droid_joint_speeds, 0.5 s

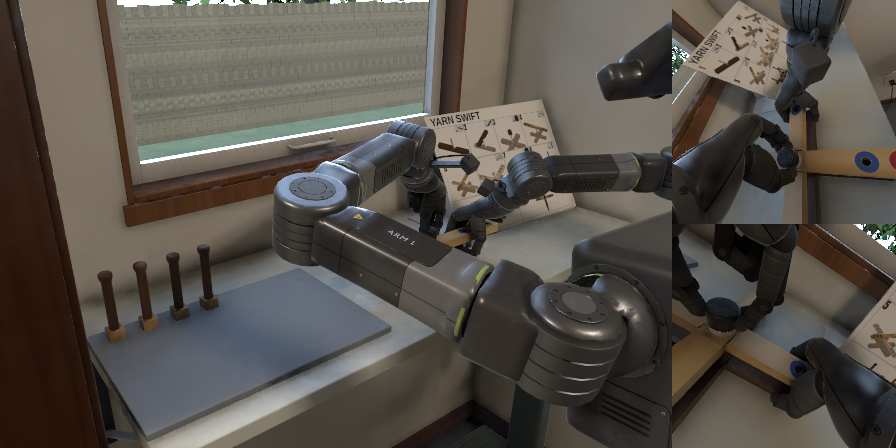R joints 100 46 -90 111 62 -65 69, 539 -118 900, -1 18 -98, 99 10 1, 30, tips 14 23 124, 21 68 125, 4 68 125, -13 68 122, -27 65 109. L joints 110 26 -89 92 94 -59 10, 528 -14 979, 1 1 -100, -53 85 0, 24, tips 14 -25 124, 24 -64 126, 6 -64 125, -10 -41 57, -22 -41 52. Torso joints 205. Base. Camera -246 672 1406, 79 -48 -37, -52 -85 -1

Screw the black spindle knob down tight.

[0.00, 0.00, 0.00, 0.00, 0.00, 0.00, 0.00, 0.84, 0.000, 0.000, 0.000, 0.000, 0.000, 0.000, 0.000, 0.000, 0.000, 0.000, 0.000, 0.000, 0.000, 0.000, 0.000, -0.33, -0.51, 0.55, -1.08, 0.61, -1.12, -2.33, 0.91, -0.002, 0.014, 0.003, 0.001, -0.013, 0.004, 0.000, -0.008, 0.003, -0.002, -0.002, -0.002, -0.002, -0.003, -0.003, 0.002, 0.000, 0.000, 0.000]
